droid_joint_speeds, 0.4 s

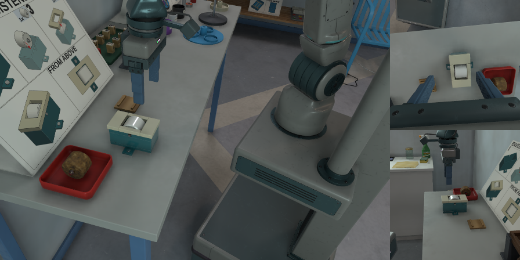R joints -60 13 -11 102 3 65 31, 348 352 153, 0 0 -100, -29 96 0, 80. Torso joints 378. Camera 10 794 515, 33 -68 -65, -86 -50 9

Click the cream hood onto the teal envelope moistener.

[0.00, -0.04, 0.00, 0.02, -0.01, 0.02, 0.01, 0.27, 0.000]
